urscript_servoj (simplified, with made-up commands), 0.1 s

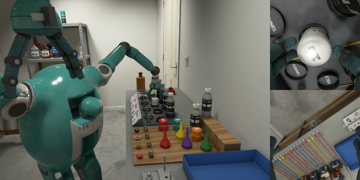R joints -14 147 44 71 -40 109 110, 388 -327 492, 0 0 -100, 0 100 0, 126, tips 0 -75 146, 12 74 147, -12 74 147. L joints 56 122 -102 86 -49 49 -30, 151 717 68, -1 1 -100, 97 23 -1, 59, tips 0 39 146, 12 -37 147, -12 -37 147. Torso joints 477. Base. Camera 724 -546 572, -49 82 -29, 86 50 -4
right: servoj([-0.2358, 2.5731, 0.7680, 1.2324, -0.6991, 1.8948, 1.9169])
right: rq_move(0)
right: set_thumb([0.000, -0.075, 0.146])
right: set_index([0.012, 0.074, 0.147])
right: set_middle([-0.012, 0.074, 0.147])
left: servoj([0.9814, 2.1362, -1.7889, 1.4984, -0.8517, 0.8498, -0.5178])
left: rq_move(135)
left: set_thumb([0.000, 0.039, 0.146])
left: set_index([0.012, -0.037, 0.147])
left: set_middle([-0.012, -0.037, 0.147])
set_torso([0.477])
set_base([0.000, 0.000, 0.0000])

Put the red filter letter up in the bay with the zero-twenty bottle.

right: servoj([-0.2320, 2.5720, 0.7684, 1.2328, -0.6996, 1.8965, 1.9180])
left: servoj([1.0454, 2.1821, -1.7879, 1.5118, -0.8962, 0.9117, -0.4957])
left: rq_move(133)
left: set_index([0.012, -0.038, 0.147])
left: set_middle([-0.012, -0.038, 0.147])
